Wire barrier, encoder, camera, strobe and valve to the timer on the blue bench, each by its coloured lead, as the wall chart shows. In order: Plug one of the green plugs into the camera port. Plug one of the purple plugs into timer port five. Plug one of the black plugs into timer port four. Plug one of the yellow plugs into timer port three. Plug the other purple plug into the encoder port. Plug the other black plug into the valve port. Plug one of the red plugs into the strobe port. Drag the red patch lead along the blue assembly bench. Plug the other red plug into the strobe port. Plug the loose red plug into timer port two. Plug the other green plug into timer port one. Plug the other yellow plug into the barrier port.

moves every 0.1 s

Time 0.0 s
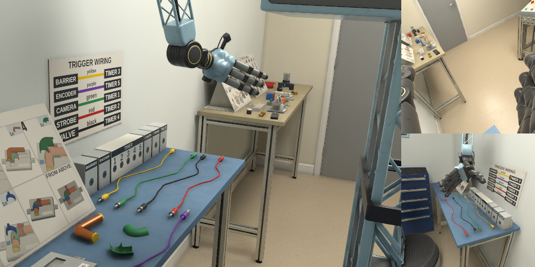C514 R536540626568523570562532429152t500408676i530590678m500590678r470590678e469415542

hold
Ri500503499r500503499
Ri500513494r500513494
Ri500520490r500520490
Ri500528483r500528483
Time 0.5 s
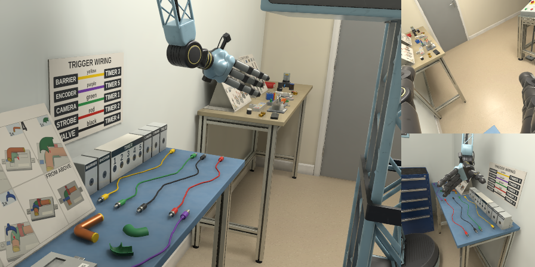C514 R536540626568523570562532429152t500408676i530606671m500590678r470606671e469415542

Ri500521485r500521485
Ri500511491r500511491
Ri500505496r500505496
hold
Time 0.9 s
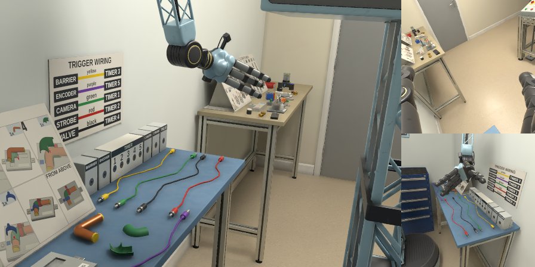C514 R536540626568524570562532429152t500407676i530619662m500590678r470619662e469414542

Ri500507494r500507494
R501503497500502503500t500504500m500497500
R502508493500506509500t500507500m500493500
R503513489501510515500t500510500m500490500
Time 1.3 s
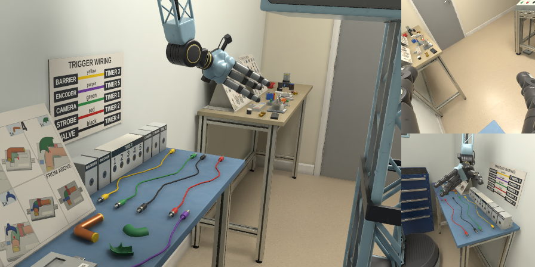C514 R536542624569529566556537426148t500413676i530625657m500584679r470625657e470413543

R503516486502513519500t500510499m500490499
R502519483502516522500t500510499m500490499
R500519481502518523500t500508500m500490500
R499519480502519523500t500506500m500490500
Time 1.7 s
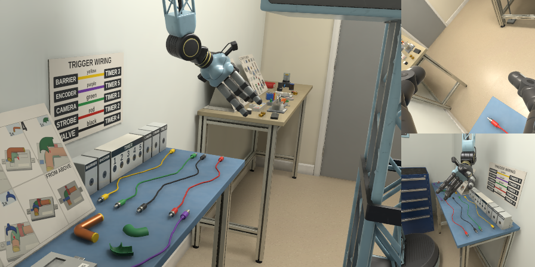C514 R537550616571548552525552418124t500424676i530625657m500571678r470625657e477407548

R498518480502520522500t500506500m500489500e527480518
R496518480502520521500t500507500m500489500e528481518
R495517480502521521500t500508500m500489500
R494516480503522521500t500508499m500489500
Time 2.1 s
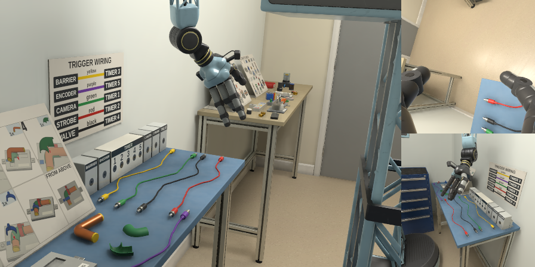C514 R535558608567566535485557419103t500432676i530625657m500558678r470625657e486400554

R492514480503523520500t500508500m500489500
R491514481503523519500t500508499m500488497
R490513481503523518500t500509500m500488492
R488512482502524518500t500510500m500489488
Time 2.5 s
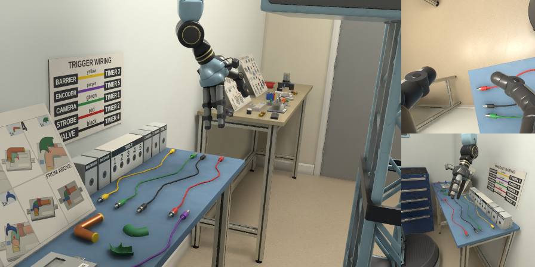C514 R531564600556580519447553434078t500441676i530625657m500542672r470625657e495395559

R487511482502524518500t500510500m500490485
R487510483502525517500t500509500m500490490
R486509483502525516500t500510495m500490495
R485508484502525516500t500511490m500490499e532492516
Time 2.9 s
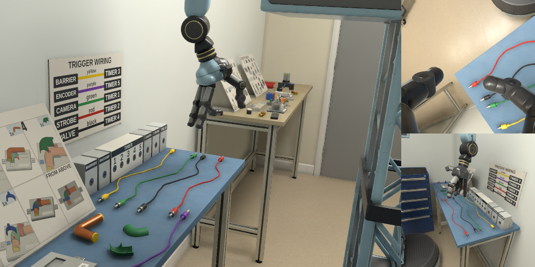C514 R524568592541591505417539459054t500453674i530625657m500530661r470625657e505392564

R484507485501525515500t500511485m500494499e533494516
R484506486501526515500t500510486m500495500e533495515
R483506487501526515500t500509491m500496500
R482505488500527514500t500508496
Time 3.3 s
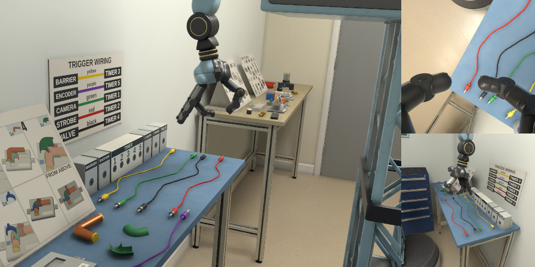C514 R517570587522597496403522493033t500466658i530625657m500523660r470625657e515389569

R482503489500527514500t500507500
R482502490499527514500t500506501
R482502490499526514500t500506501
R482501491499526514500t500502500i500499500m500497499r500499500
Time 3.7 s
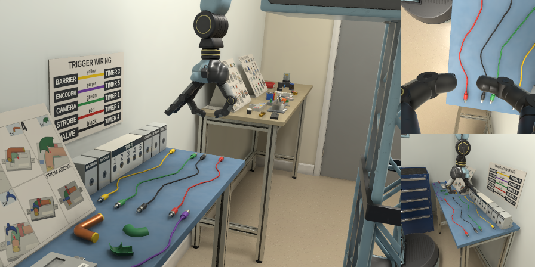C514 R509571583502600491405504530025t500473658i530625657m500522660r470625657e527389574

R482500493498527513500t500505498i500497503m500491496r500497503
R482499494498527513500t500502500i500501499m500501500r500501499
R482499495497527513500t500502500i500501499m500503501r500501499
R482498495497526514500
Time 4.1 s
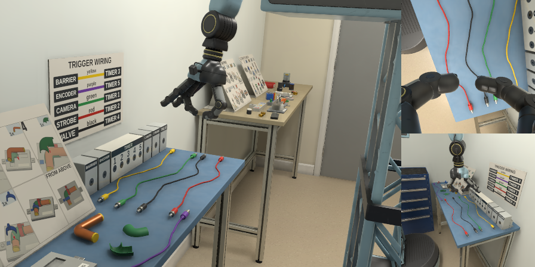C514 R501571581482598492423491563022t500476658i530623659m500521660r470623659e540390579

R482497497497526514500i500502498r500502498
R483496497496526514500i500504496r500504496
R482495499496527513500
R483494500495527514500
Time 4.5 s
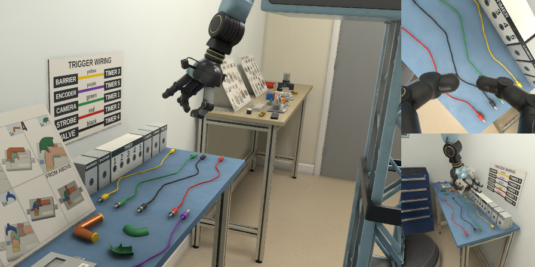C514 R494569580463593498454484587022t500476658i530622659m500521660r470622659e557395584

R484494499495526514500
R486494501495526515500r500503497
R485493501495525515500
R485492502494525515500
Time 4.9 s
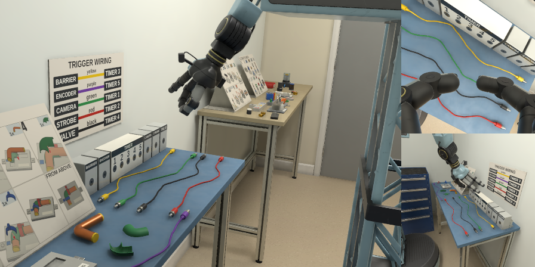C514 R487566581447585508491485599022t500476658i530622660m500521660r470621660e576404588

R486491503494525515500
R489492504494523515500
R491493504495519513500r500503497
R493493503496516511500
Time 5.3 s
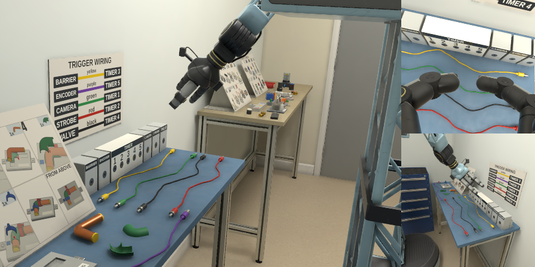C514 R483562583437576518522495597022t500476658i530622660m500521660r470621661e595418589

R493494502497514510500
R496496502498510508500r500503497
R499498501
hold
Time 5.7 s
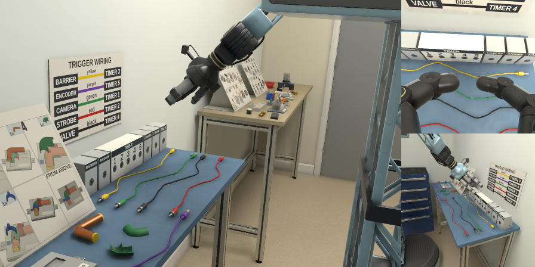C514 R481561584434571524534500594022t500476658i530622660m500521660r470619662e605428588

Rr500503497
hold
R501502501500502500500r500503497
R502509507500509498500r500503497
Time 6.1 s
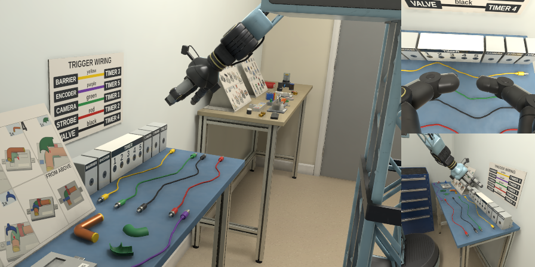C514 R482561584434571525536500593022t500476658i530622660m500521660r470617663e605428588

R503517512500517497500r500503497
R504522516500522496500
R506524517499523495500r500505496
R507523518499524495500r500506495
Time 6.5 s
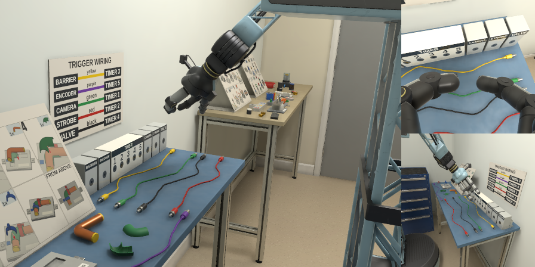C514 R484570591448575541561499579022t500476658i530622660m500521660r470617664e597435591

R505524517499524495500
R505525518499525495500r500505496
R506525519498525495500r500505496
R506525519498526495500r500505496e474528505
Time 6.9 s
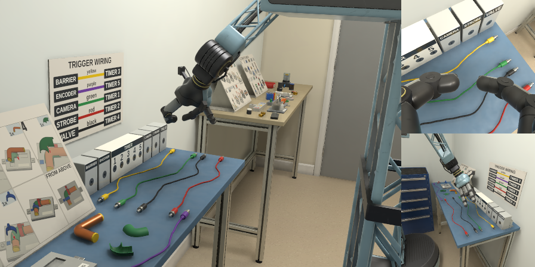C514 R487580599468578553584496555022t500476658i530622660m500522660r470622660e587444594

R506525519497526495500r500504496e474530503
R506526519497527495500e474531502
R506527520497527496500r500503497e476531501
R506527520496528496500r500503497e478531500
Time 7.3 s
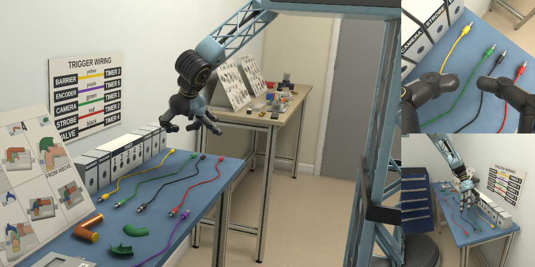C514 R490591607494582557598493521022t500476658i530622660m500522660r470621660e578456595

R506527521495528496500e480530499
R506526521495527497500e482531497
R506528520496527498500e484532496
R507528519496526498500r500503497e486532495
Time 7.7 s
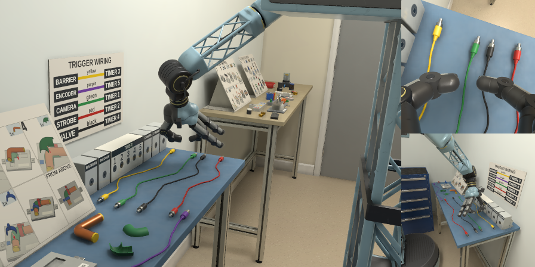C514 R493602615517586549598490483022t500476658i530622660m500522660r470620661e572469594

R506527518496524499500
R506524515496519500500
R504518511498514500500r500503497
R503510506499507500500
